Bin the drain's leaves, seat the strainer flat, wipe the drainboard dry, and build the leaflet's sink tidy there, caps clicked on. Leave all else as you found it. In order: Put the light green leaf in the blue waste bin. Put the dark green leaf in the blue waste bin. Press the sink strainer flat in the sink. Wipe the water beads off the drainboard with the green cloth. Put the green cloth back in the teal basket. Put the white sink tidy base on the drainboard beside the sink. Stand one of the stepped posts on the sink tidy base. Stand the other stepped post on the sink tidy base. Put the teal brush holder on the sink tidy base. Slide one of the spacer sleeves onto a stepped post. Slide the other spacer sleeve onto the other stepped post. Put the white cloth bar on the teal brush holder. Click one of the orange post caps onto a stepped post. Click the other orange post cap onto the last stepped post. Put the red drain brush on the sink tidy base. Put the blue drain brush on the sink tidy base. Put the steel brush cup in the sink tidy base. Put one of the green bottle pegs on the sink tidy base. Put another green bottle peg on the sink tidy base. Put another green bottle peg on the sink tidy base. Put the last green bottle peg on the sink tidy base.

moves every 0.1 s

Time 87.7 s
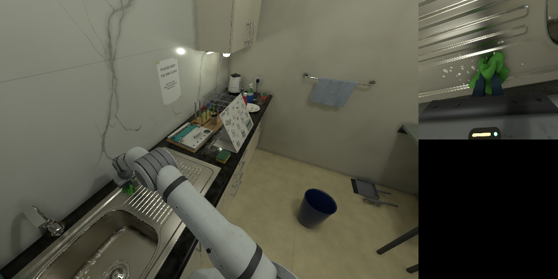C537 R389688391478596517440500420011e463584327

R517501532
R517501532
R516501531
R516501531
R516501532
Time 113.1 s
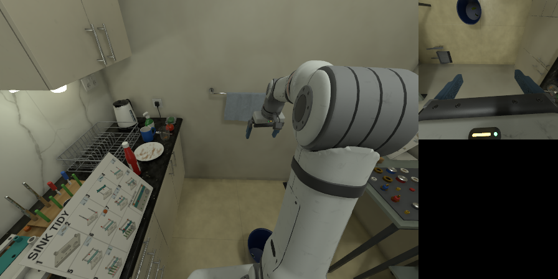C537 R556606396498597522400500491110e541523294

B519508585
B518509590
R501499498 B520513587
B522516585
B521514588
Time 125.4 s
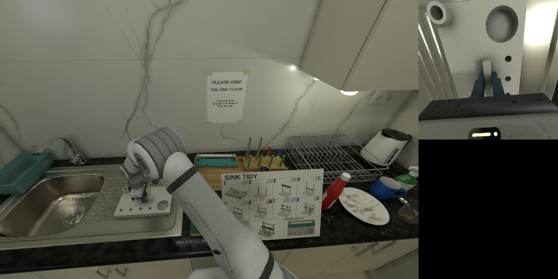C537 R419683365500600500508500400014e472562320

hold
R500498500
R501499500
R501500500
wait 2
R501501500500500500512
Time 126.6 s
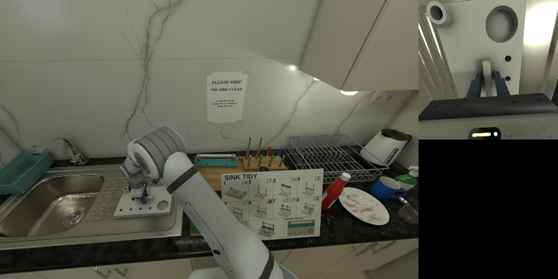C537 R419683365500600500508500400026e472562320

hold
hold
R501489500
R502476500500500500508
R506465498
R510460497
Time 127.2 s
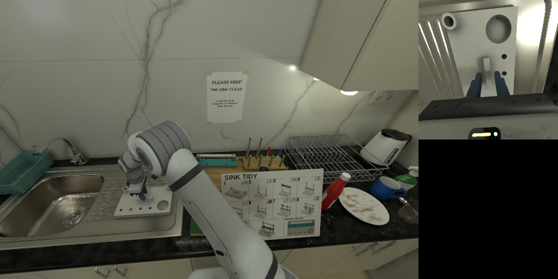C537 R421672364500600500508500400030e475557317

R514458496
R514459497
R512467497
R509476498
R505488499
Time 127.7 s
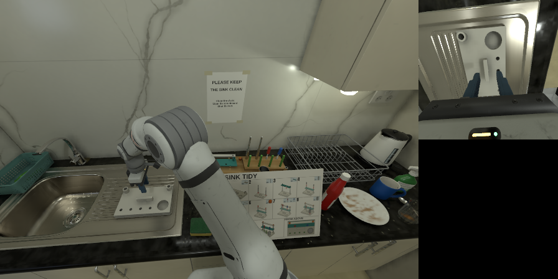C537 R427655363500600500508500400034e484545311

hold
R500500500
hold
R500497500
R502486501
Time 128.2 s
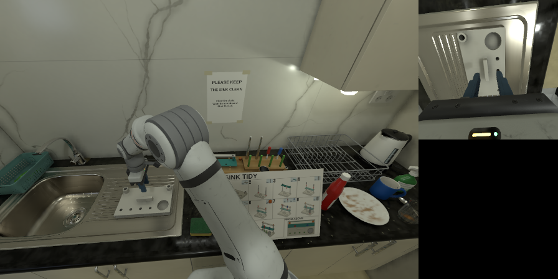C537 R427654363500600500508500400034e485544311

R507475504500502500500
R523476512500508500500
R538485521500514500500
R546490526500517500500
R547492527500518500500
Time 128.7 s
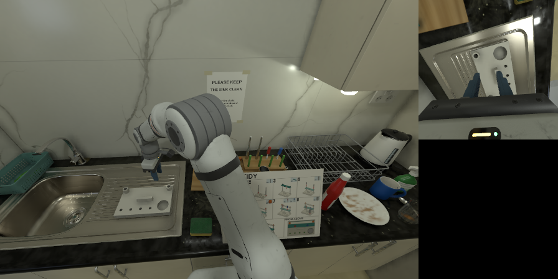C537 R444644372500600500487500401034e495539311

R547492526500518500500
R547492526500518500500
R548492526500518500500
R548492526500517499500
R547491527500517499500
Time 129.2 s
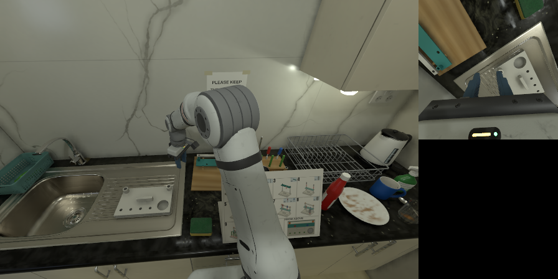C537 R469640387500600500455499411034e507536315

R547491527500518499500
R547492527500518500500
R547492526500518500500
R547492526500517499500
R547492527500517499500
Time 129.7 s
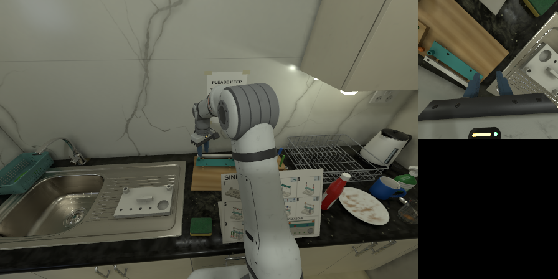C537 R494636402500600499428499430034e517536321

R547492527501518500500
R548492526500518500500
R547492526500517499500
R547492527500517499500
R547493526500518499500
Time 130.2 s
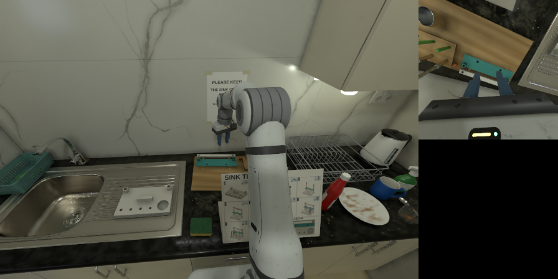C537 R520631416500600499409499458034e528540328

R547492526501518500500
R547492526501518500500
R547492526500518500500
R546494526500518499500
R544498525500517499500
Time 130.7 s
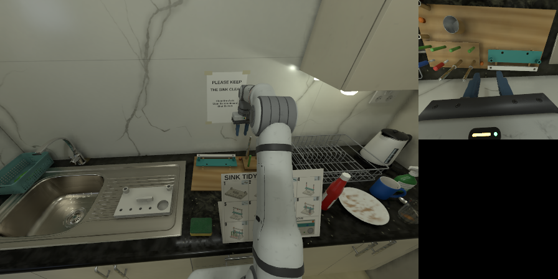C537 R545628430500600500400500490034e538549338

R539509522500512500500
R534520519500506500500
R525525514
R516523509501501499500
R507514504
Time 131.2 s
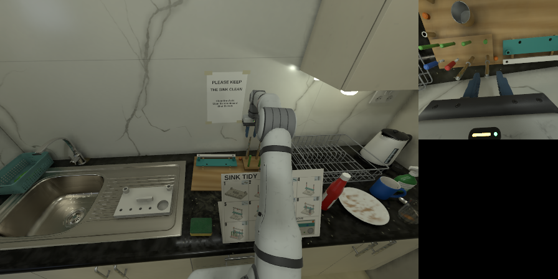C537 R559638438500600500400500500034e546561348

hold
R500500500
hold
R500502500
R500513499
R500524499
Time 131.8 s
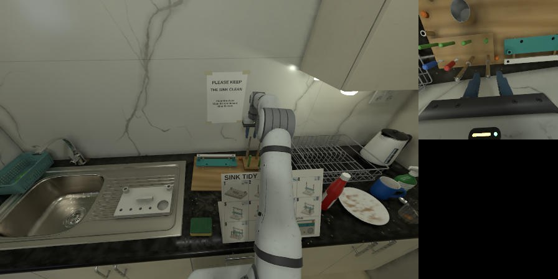C537 R559641439500600500400500499034e546562349

R500526499
R500521500
R500512499
hold
hold
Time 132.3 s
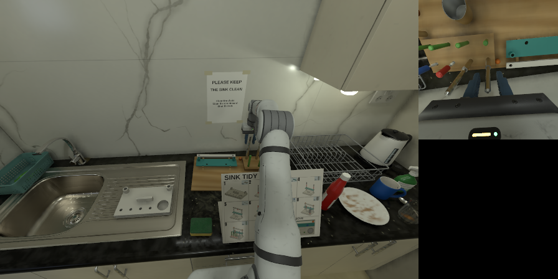C537 R559650438500600500400500499034e546564350

R500499500500500500466
hold
hold
hold
hold
hold
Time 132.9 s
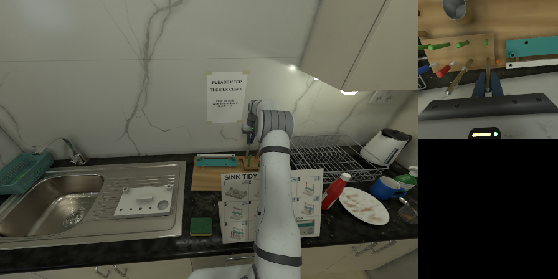C537 R559650438500600500400500499010e546564350

hold
hold
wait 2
R500484500
R499466500
R496452498
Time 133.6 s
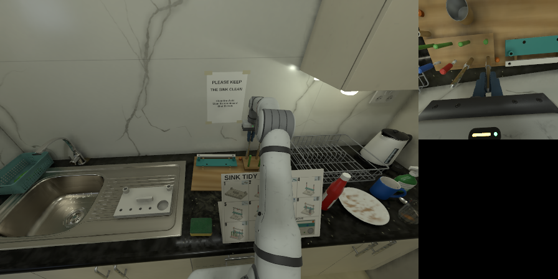C537 R559643438500600500400500499009e546562349

R491449496
R475460491
R459475485500499501500
R450489482
R447497481
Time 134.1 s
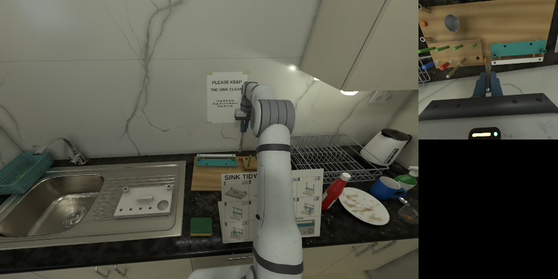C537 R543625433500600500400500498009e539551341

R447502481499499500500
R446502481
R446502481
R446502480
R446502481
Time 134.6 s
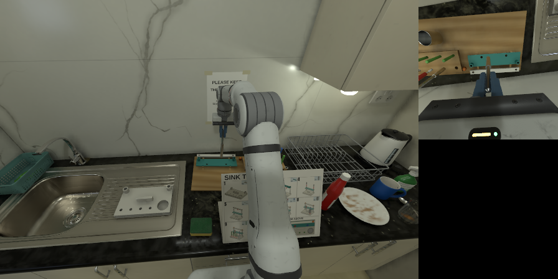C537 R514627422500600500400500498009e526544333

R446502481500499500500
R447502481
R447502480500499501500
R447502481
R446502481
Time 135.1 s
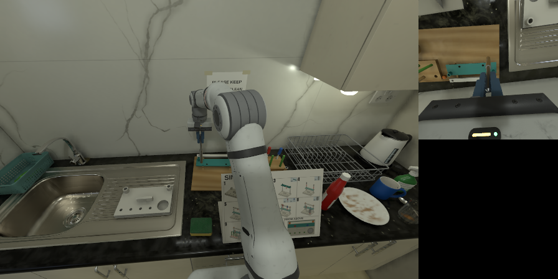C537 R485628412500600500400500496009e514542327

R446502481500499500500
R446502481
R446502481
R447503481500499501500
R447503481
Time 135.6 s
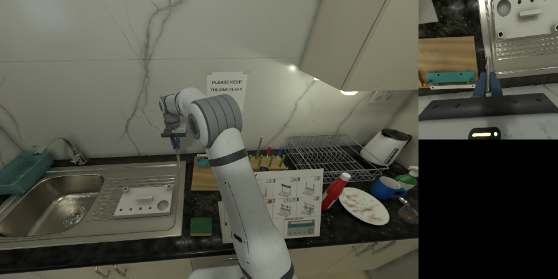C537 R456630401500600500400500495009e501544324

R446502481
R446502481499499500500
R446502481
R447502481
R447502481500499501500
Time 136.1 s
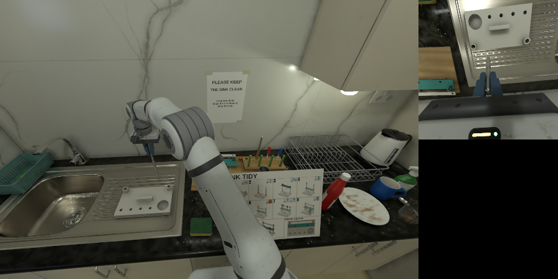C537 R427631391500600499400500494009e486551322

R446502481
R446503481
R447502481
R449502482
R457501485500499501500
